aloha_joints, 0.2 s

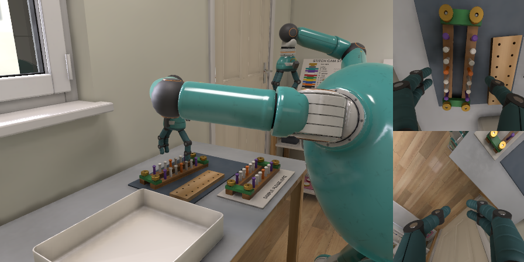R joints 119 112 -59 125 121 -105 0, 349 -348 252, -1 0 -100, 68 74 -1, 29, tips 0 -24 145, 12 23 147, -12 23 147. L joints 117 50 -78 83 -85 88 -131, 580 102 86, 0 1 -100, -99 16 0, 100, tips 0 59 145, 12 -58 147, -12 -58 146. Torso joints 358. Base. Camera -55 900 445, 54 -80 -27, -83 -56 -2
[2.039, 0.873, -1.369, 1.444, -1.477, 1.540, -2.282, 0.79, 0.000, 0.059, 0.145, 0.012, -0.058, 0.147, -0.012, -0.058, 0.146, 2.069, 1.949, -1.032, 2.188, 2.112, -1.833, -0.001, 0.23, 0.000, -0.024, 0.145, 0.012, 0.023, 0.147, -0.012, 0.023, 0.147, 0.358, 0.000, 0.000, 0.000]

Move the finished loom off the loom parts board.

[2.012, 0.865, -1.377, 1.445, -1.498, 1.514, -2.279, 0.80, 0.000, 0.059, 0.145, 0.012, -0.058, 0.147, -0.012, -0.058, 0.146, 2.069, 1.949, -1.032, 2.188, 2.112, -1.833, -0.001, 0.23, 0.000, -0.023, 0.145, 0.012, 0.023, 0.147, -0.012, 0.023, 0.147, 0.358, 0.000, 0.000, 0.000]
